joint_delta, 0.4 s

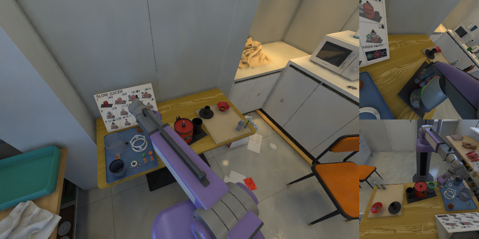R joints -16 85 117 -31 -83 89, 668 86 927, -4 10 -99, 35 -93 -10, 29, tips 15 26 122, 24 70 123, 6 70 123, -9 31 78, -18 32 70. Torso joints 694. Base. Head -20 49. Camera 30 145 1672, 62 -23 -75, -35 -94 0

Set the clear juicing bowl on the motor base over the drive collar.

R449494554577502496501t500500500m500500500r500500499l501500501 B500500500
